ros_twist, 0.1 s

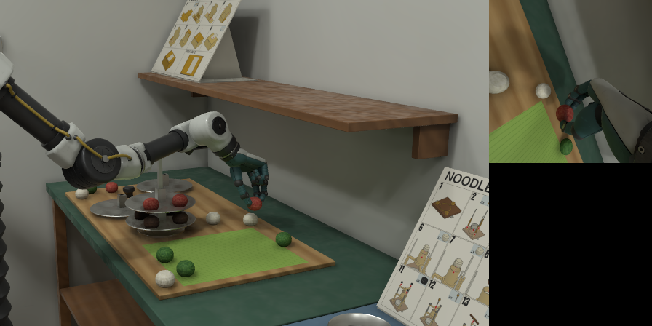R 579 -520 100, -6 -36 -93, 99 -16 0, 29, tips 15 24 125, 23 69 125, 6 68 125, -10 41 60, -21 41 54. Base. Camera -818 -1224 540, 86 45 -22, 47 -89 1

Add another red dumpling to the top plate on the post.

twist: {linear: {x: -0.074, y: 0.189, z: 0.114}, angular: {x: 0.14, y: -0.08, z: -0.55}}
gripper: {position: 0.013}
thumb: {thumb_x: 0.000, thumb_y: 0.010, thumb_z: 0.000}
index: {index_x: 0.004, index_y: -0.017, index_z: -0.003}
middle: {middle_x: 0.001, middle_y: -0.015, middle_z: -0.002}
ring: {ring_x: 0.000, ring_y: 0.000, ring_z: 0.000}
little: {little_x: 0.000, little_y: 0.000, little_z: 0.000}
cmd_vel: {linear: {x: 0.000, y: 0.000}, angular: {z: 0.00}}
